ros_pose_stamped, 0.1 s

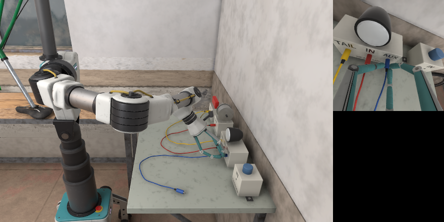R 700 -232 50, 63 -24 -74, -36 -93 0, 11, tips 0 -18 199, 9 4 199, -3 6 197. Base. Camera 384 -1026 696, 8 88 -47, 100 -9 1
pose: {position: {x: 0.7003, y: -0.2319, z: 0.0500}, orientation: {x: 0.917, y: -0.169, z: 0.356, w: 0.067}}
gripper: {position: 0.0110}
thumb: {thumb_x: 0.0000, thumb_y: -0.0183, thumb_z: 0.1992}
index: {index_x: 0.0094, index_y: 0.0043, index_z: 0.1995}
middle: {middle_x: -0.0032, middle_y: 0.0062, middle_z: 0.1965}
base: {forward: 0.0000, left: 0.0000, turn_left: 0.000}

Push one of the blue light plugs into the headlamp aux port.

pose: {position: {x: 0.7004, y: -0.2318, z: 0.0499}, orientation: {x: 0.917, y: -0.169, z: 0.356, w: 0.067}}
gripper: {position: 0.0283}
thumb: {thumb_x: 0.0000, thumb_y: -0.0249, thumb_z: 0.1992}
index: {index_x: 0.0185, index_y: 0.0098, index_z: 0.1995}
middle: {middle_x: -0.0158, middle_y: 0.0107, middle_z: 0.1985}
base: {forward: 0.0001, left: 0.0001, turn_left: 0.000}
